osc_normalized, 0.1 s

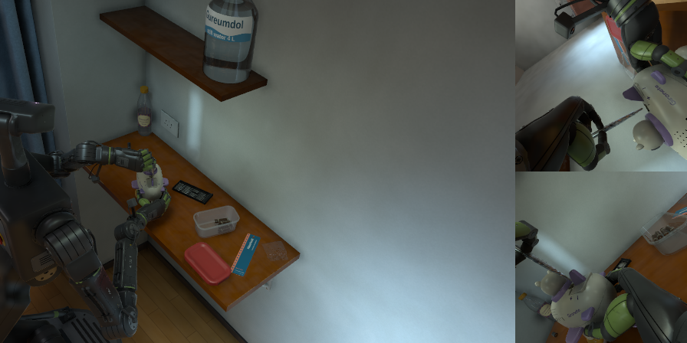R 459 18 80, 45 88 -11, 89 -46 -3, 73, tips 16 3 125, 21 92 126, 5 90 125, -12 85 121, -28 104 102. L 469 20 238, 99 7 -13, -8 100 0, 0, tips 18 -35 107, 19 -52 108, 7 -46 62, -10 -43 55, -23 -42 50. Base. Camera -286 -1063 1271, 61 49 -62, 71 -69 14

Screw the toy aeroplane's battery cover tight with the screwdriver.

[0.000, -0.003, 0.000, 0.000, 0.000, 0.000, -0.20, 0.000, 0.000, 0.000, 0.000, 0.000, 0.000, 0.000, 0.000, 0.000, 0.000, 0.000, 0.000, 0.000, 0.000, 0.000, 0.011, 0.013, -0.003, -0.020, 0.040, 0.249, 1.00, 0.003, -0.023, -0.023, 0.006, 0.016, -0.022, 0.000, 0.000, 0.000, 0.000, 0.000, 0.000, 0.000, 0.000, 0.000, 0.000, 0.000, 0.000]
